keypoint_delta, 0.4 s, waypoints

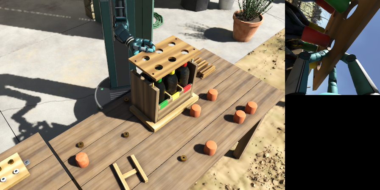R 44 697 975, 62 -31 -72, -23 -95 21, 5, tips 0 -20 149, 5 3 151, -5 3 152. Base. Camera 1037, 0 72 70, 100 0 0

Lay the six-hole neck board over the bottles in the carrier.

R501520501504511498496483505t500520490i471484475m529484475 B500500500
